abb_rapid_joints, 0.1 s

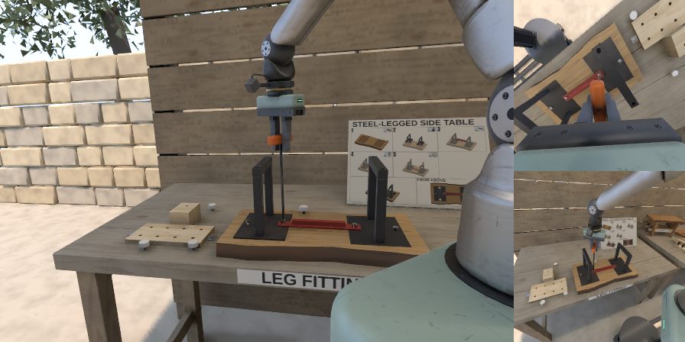R joints 21 32 24 96 -15 55 -102, 573 -36 240, 0 0 -100, 94 34 0, 19. Torso joints 582. Camera -85 379 355, 86 -45 -22, -47 -88 -4
MoveAbsJ [21.1,31.5,23.5,96.3,-15.0,55.3,-101.8], vmax, fine, tool0;
g_MoveTo 19.4;
Set_torso [582.5];

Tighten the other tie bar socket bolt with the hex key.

MoveAbsJ [21.1,31.4,23.5,96.6,-15.0,55.0,-101.6], vmax, fine, tool0;
g_MoveTo 10.9;
